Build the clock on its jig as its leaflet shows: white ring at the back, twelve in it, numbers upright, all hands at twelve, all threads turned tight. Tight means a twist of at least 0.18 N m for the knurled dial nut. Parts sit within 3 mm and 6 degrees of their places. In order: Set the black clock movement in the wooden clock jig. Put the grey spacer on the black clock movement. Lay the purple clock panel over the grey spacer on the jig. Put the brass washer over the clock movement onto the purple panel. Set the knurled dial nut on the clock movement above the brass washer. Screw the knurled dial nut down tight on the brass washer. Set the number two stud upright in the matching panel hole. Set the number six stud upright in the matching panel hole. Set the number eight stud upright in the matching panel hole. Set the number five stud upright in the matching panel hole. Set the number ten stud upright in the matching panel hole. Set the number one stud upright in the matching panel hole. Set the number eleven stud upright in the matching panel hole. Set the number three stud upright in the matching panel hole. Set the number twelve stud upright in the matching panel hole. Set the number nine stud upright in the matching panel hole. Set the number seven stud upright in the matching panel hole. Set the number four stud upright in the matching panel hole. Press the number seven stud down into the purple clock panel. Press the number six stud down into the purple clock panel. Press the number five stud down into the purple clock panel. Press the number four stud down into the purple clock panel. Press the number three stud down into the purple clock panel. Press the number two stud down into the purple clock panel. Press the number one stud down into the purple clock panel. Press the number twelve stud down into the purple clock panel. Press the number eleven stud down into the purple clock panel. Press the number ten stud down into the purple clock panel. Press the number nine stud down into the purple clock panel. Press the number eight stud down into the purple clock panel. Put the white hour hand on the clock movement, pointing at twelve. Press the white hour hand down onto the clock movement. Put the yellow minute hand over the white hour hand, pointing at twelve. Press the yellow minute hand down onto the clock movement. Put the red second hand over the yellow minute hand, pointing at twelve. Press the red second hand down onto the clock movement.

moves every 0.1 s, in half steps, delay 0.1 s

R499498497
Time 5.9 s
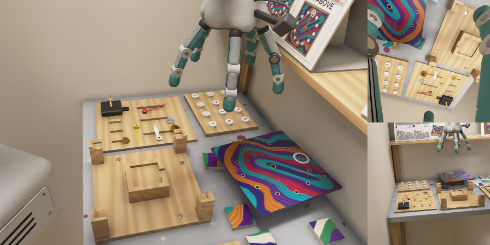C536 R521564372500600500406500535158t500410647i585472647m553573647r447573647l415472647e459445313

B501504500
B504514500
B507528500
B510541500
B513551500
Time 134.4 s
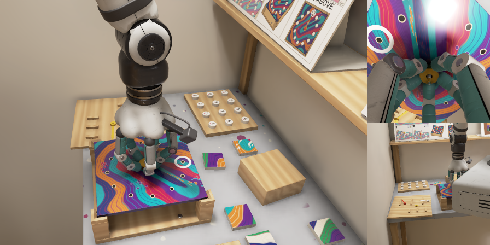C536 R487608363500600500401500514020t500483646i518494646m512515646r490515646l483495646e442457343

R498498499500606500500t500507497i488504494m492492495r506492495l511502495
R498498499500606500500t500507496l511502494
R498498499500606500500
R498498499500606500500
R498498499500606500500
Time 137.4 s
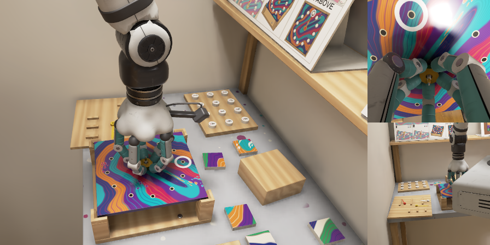C536 R487609363499600500419500441019t500482646i518494646m511515646r489514646l483494646e442457343

Rt500504498i492502496m496496497r504497498l507500497
Rt500502499i496501498m498498499r502498499l504500499
Rt500500499i500501500m499500500r500499500l501500500
Ri501500500m500501500r500500499l500500499
Rt500499500r500501500l499500500
Rt500499500m500501499r500501499l499499499
Rt500498500i501499500m501501500r499502500l498499500
Ri502499500m501502500
Ri502499499m501501500
Rt500499500i501500499r499501500l499500500
Rm501501500r499501500l499500500
R501498498501482498500t500499500i500500501l499500500
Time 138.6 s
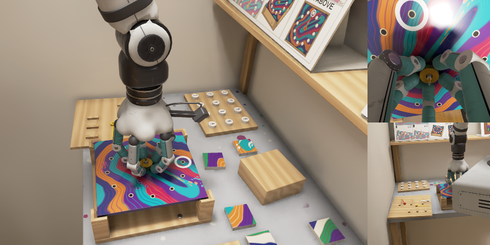C536 R487609363499600500419500441027t500478646i521493646m513517646r487517646l480493646e442457343

R501498498501458498500t500499501
R498498499500430500500m500501501r500501501
R498498499500408500500l499500500
R498498499500398500500
R498498499500396500500
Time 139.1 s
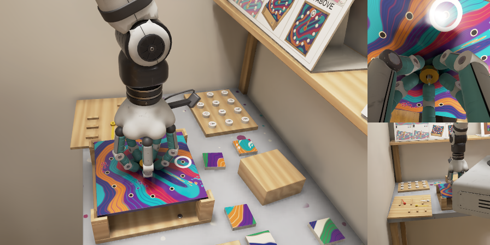C536 R487609363500600500465500406030t500477647i522493647m514519647r487519647l479493646e442457343

R498498499500394500500
R499498497500394500500
R499498497500394500500
R498500499500394500500
R500500500500394500500
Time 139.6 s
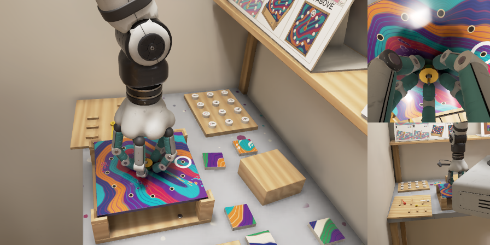C536 R487608363500600500558500419030t500477647i522493647m513519647r487519647l478493646e442457343

R500498500500394500500
R498498499502394501500
R498498499502394501500
R499498497500396500500
R499498497500394500500
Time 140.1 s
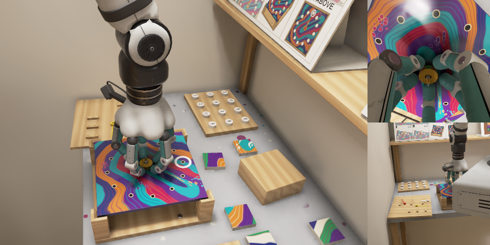C536 R487608363500600500600500504030t500477647i522493647m513519647r487519647l478493646e442457343

R498500499500394500500
R498500499501394498500
R498498499501394498500
R498498499500394500500
R498498499500394500500
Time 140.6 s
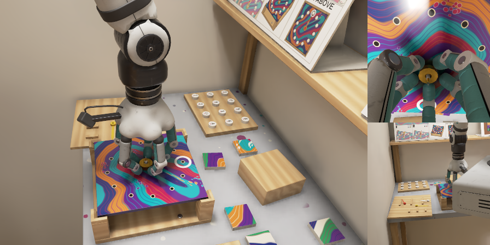C536 R487608363500600500552500585030t500477647i522493647m513519647r487519647l478493646e442457343

R499498497500394500500
R499498497500396500500
R500500500500396500500
R500500500500394500500
R498498499500394500500
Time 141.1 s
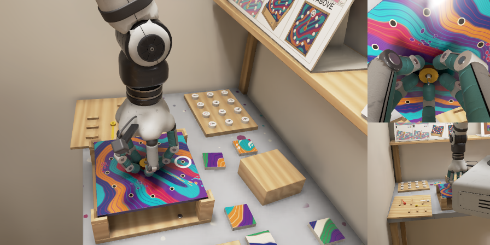C536 R487609363500600500458500591030t500477647i522493647m513519647r487519647l478493646e442457343

R499498497501394498500
R498498499501394498500
R498498499500394500500
R498498499500402500500
R499500497500416500500
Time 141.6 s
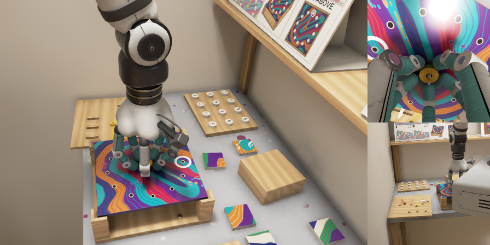C536 R487608363500600500401500515030t500477647i522493647m513519647r487519647l478493646e442457343

R499498497500442500500
R498498499500472500500
hold
hold
Rt500502500i498501500m499498500r501498500l501500500
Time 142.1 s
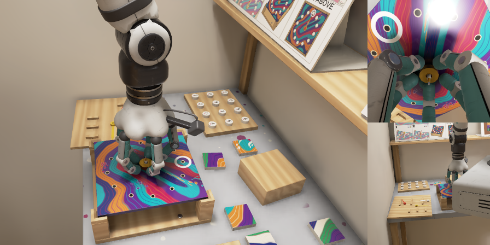C536 R487608363500600500402500480030t500477647i522493647m513519647r487519647l478493646e442457343

Rt500505500i495502500m497495500r503495500l504501500
Rt500506500i495502500
Rt500503499i495502499m497495499r503496499l504502500
Ri498501499m499498499l501500500
Rt500505497i494502496m496494496r504494496l504501497
Rt500509496i489503494m493491494r507490494l509503495
Rt500511495i487504493m492489493r508489493l510504494
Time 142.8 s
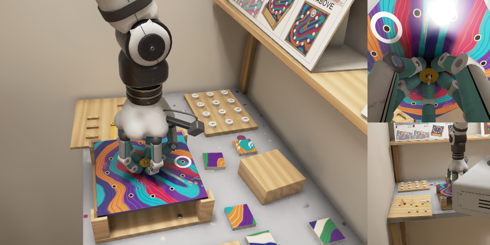C536 R487609363500600500402500480021t500481647i518494647m511515647r489515647l483494646e442457343

R500498500t500510495
Rl509503495
R500498500501502498500t500507497i492503496m496492496r505492496l505502498
R498500499501522498500r505492495
R498498499500548500500
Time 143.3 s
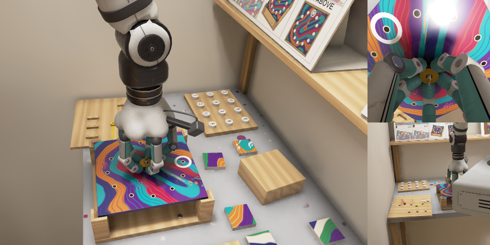C536 R487609363500600500402500483020t500482647i517494646m511515647r490515647l483495646e442457343

R498500499500576500500t500508496i490504495m494491495r505490495l507502497
R498500499500596500500t500509495i489504494m493490494r506489494l508502496
R498500499500604500500t500510495i488505493m493489493r506488493l509502495
R498500499500606500500
R498500499500606500500
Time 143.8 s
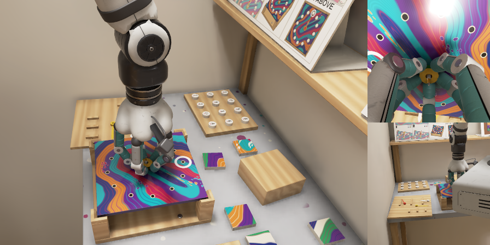C536 R487609363500600500419500558020t500482647i517494646m510515646r490515647l483494645e442457343

R498500499500606500500
R498500499502606501500
R498500499502606501500
R498500499500606500500
R498500499500606500500
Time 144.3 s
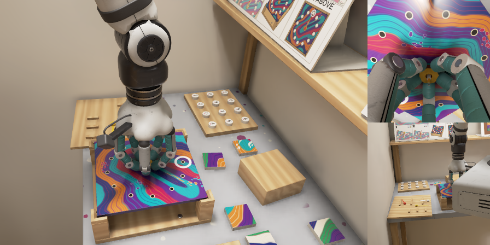C536 R487609363500600500503500600020t500482647i517494646m510515646r490514646l483494645e442457343

R498500499502606501500
R498500499502606501500
R498500499500606500500
R498500499500606500500
R500500500500606500500
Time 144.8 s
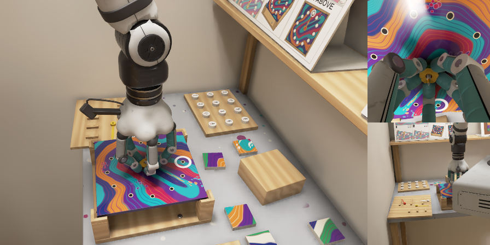C536 R487609363500600500585500553020t500482647i517494646m510515646r490515646l483494646e442457343

R500500500500606500500
R498500499501606498500
R498500499501608498500
R500500500501608498500
R500500500500606500500
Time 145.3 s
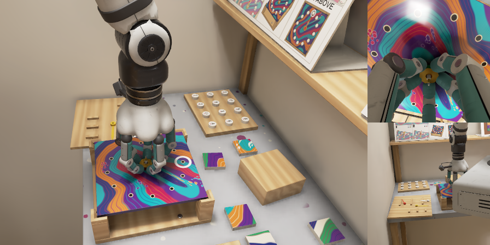C536 R487609363500600500591500458020t500482647i517494646m510515646r490515646l483494646e442457343

R500500500500606500500
R500500500501606498500i489505494r505487493
R500500500501606498500
R500500500500606500500
R500500500500606500500
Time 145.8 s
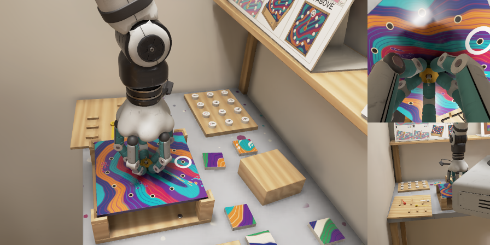C536 R487609363500600500516500401020t500482647i517494646m511514646r490515646l483495646e442457343

R500500500500606500500
R500500500500606500500
R500500500498598499500
R500500500498582499500
R500500500500552500500
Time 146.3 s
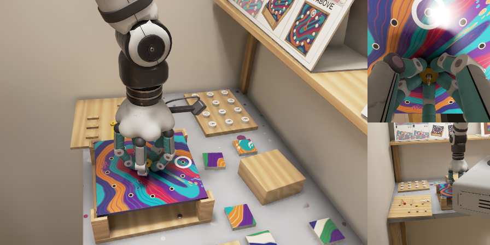C536 R487609363500600500430500429020t500482647i517494646m511515646r490515646l483495646e442457343

R500500500500524500500
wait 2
Rm494490494r505488494l508502496
Rt500505498i495503497m497495497r502494497l504501498
Rt500499500i500499500m500499500r501500500l499500500
R498498499i501500500m501500500r500501500
R498498499500496500500t500499500m501500500r499501500
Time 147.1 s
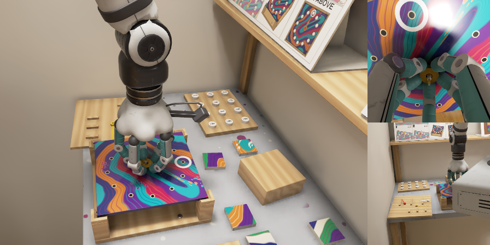C536 R487609363500600500419500442021t500481647i518494647m511515647r490515647l483495646e442457343

R498500499500474500500t500499500i501500500m500501500l499500500
R498500499500448500500t500498500m501501500r499501500l498499500
R499500497500422500500t500497500i503499500m502502500r498502500l497499500
R501500498500404500500t500497500m503502500
R500500500500396500500t500497500i503498499m503502499l499500500
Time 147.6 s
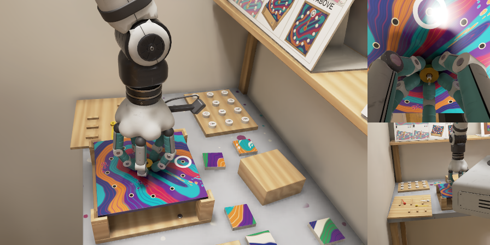C536 R487609363500600500444500417026t500478647i520494647m512517647r488517647l480494646e442457343

R498498499500394500500i501499500l501500500
R498498499502394501500t500499500m501500500
R498500499502394501500m499500500
R499500497500394500500t500501500l499500500
R499498497500394500500m499500500
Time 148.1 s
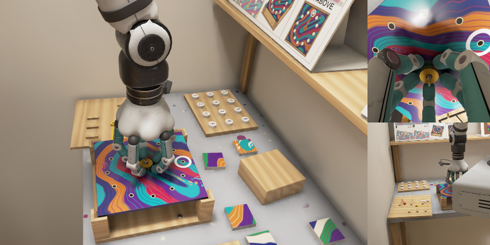C536 R487609364500600500538500407030t500476647i522493647m514519646r487518647l480493646e442457343

R498498499500394500500
R498498499500394500500
R498500499500394500500l499500501
R500500500500394500500r499501500
R500498500500394500500
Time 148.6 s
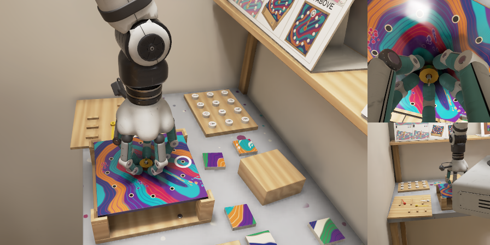C536 R487609363500600500598500481030t500477647i522493647m513519646r487518647l479493646e442457343

R499498497500394500500
R499498497500394500500
R498500499500394500500
R498500499500394500500
R498498499500394500500
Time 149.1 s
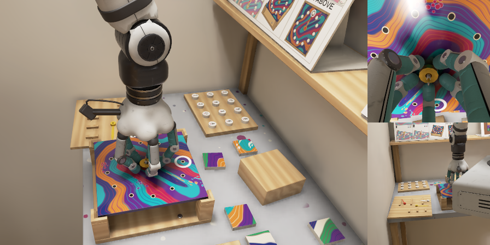C536 R487609363500600500570500571030t500477647i522493647m513519646r486519647l478493647e442457343

R498498499500394500500l500499500
R498500499500394500500
R498500499500394500500
R499498497500394500500l499500500
R501498498500394500500
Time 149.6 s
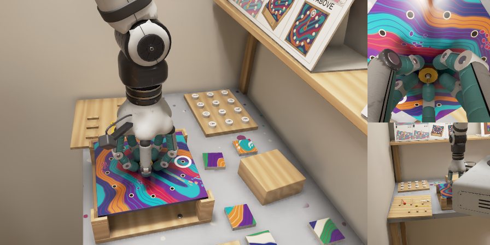C536 R487609363500600500479500598030t500477647i522493647m513519646r486519647l479492647e442457343

R500498500500394500500
R498500499500394500500
R498500499500394500500
R498498499500394500500
R498498499500404500500
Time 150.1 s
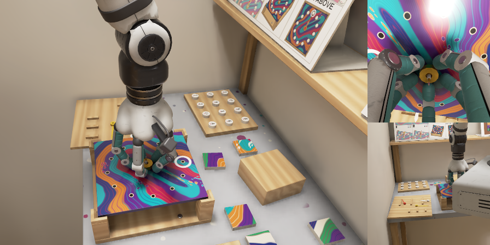C536 R487609363500600500407500537030t500477647i522493647m513519646r486519647l478493647e442457343

R499498497500422500500
R499500497502450501500
hold
hold
hold
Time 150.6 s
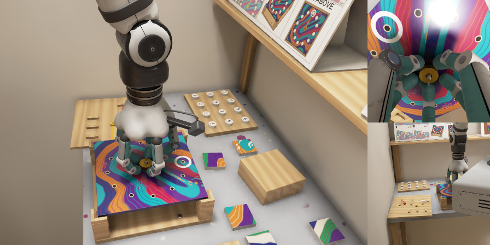C536 R487609363499600500402499479030t500477647i522493647m513519646r486519647l478493647e442457343

Rt500502500i498501500m499498500r501498500l502501500
R500498500t500505500i495502500m498496500r503496500l505502500
Rt500505500
Rt500505500i495502500m497496500r503496500l505502500
Rt500501499i498500499m499500499r501499499l501500499
Rt500503498i494502497m497496497r504495497l506502497
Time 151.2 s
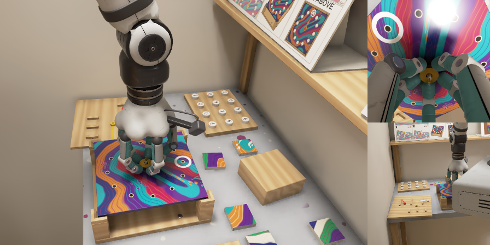C536 R487608363499600500402500479022t500482647i519494647m512516647r489515647l482494647e442457343

Rt500507496i489503494m494492495r506492494l510503494
Rt500506497i491503495m495493496r505493495l509503495
hold
Rr504494497l508502496
R498498499501506498500
R498498499501528498500i491502496
R498498499500554500500
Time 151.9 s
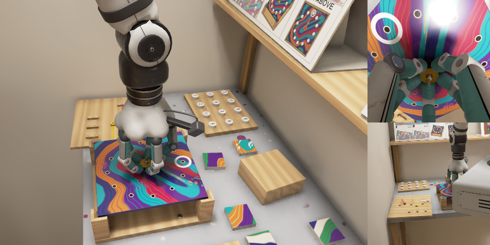C536 R487609363500600500401500483020t500482646i518495646m512515646r489515646l483494646e442457343

R498498499499580502500
R498498499500596500500
R498498499500602500500t500506497i490503495m494493496r505493496l509503495
R498498499500604500500t500507497i489504494m493492495r506492495l511503495
R498498499500604500500t500507496i488504493r506491494l511503494
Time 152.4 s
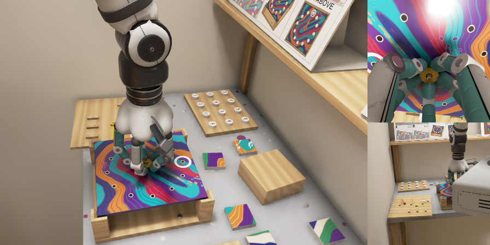C536 R487609363500600500420500559020t500482646i518494646m512515646r490514646l483495646e442457343

R498498499500604500500
R498498499500604500500m492492495
R498498499500606500500
R498498499500606500500
R500498500500604500500
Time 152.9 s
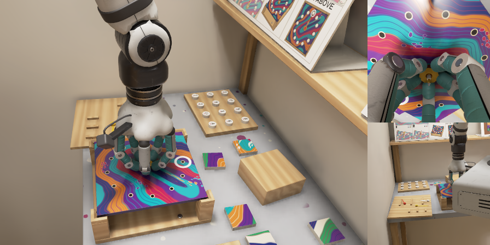C536 R487609363500600500504500600019t500482646i517494646m511514646r490514646l483494646e442457343

R500498500500604500500
R498498499500604500500
R498498499500604500500
R498498499500604500500
R500498500500604500500
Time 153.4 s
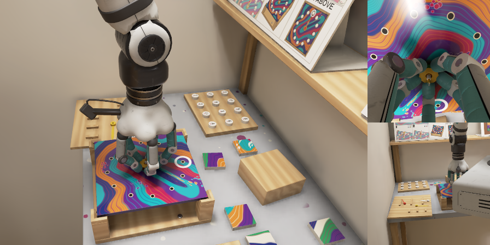C536 R487609363500600500584500554019t500482646i517494646m511514646r490514646l483495646e442457343

R500498500500604500500m492493494r506492495l512502494
R498498499501606498500
R498498499501606498500
R500498500500604500500
R500498500500604500500
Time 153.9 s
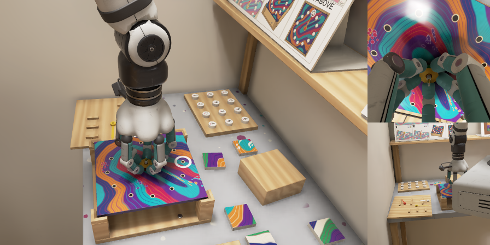C536 R487609363500600500592500460020t500482646i517494646m511515646r489514646l483494646e442457343

R500498500501604498500
R500498500501604498500t500507497i491504496m494494496r505493496l511501495
R500498500500604500500i490505495m493493495r506491495l512501494
R500500500500604500500
R500500500501606498500t500507496i489504494
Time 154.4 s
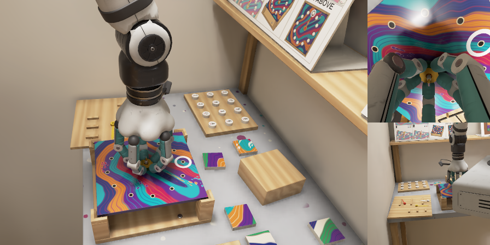C536 R487609363500600500520500402020t500483646i517494646m511515646r489514646l483494646e442457343

R498500499501606498500
R498500499500604500500
R498500499500600500500
R498500499500584500500t500506497i491504495m493493495r504492495l511501495
R498500499500562500500t500507496i490505494m492492494r505490494l512502494
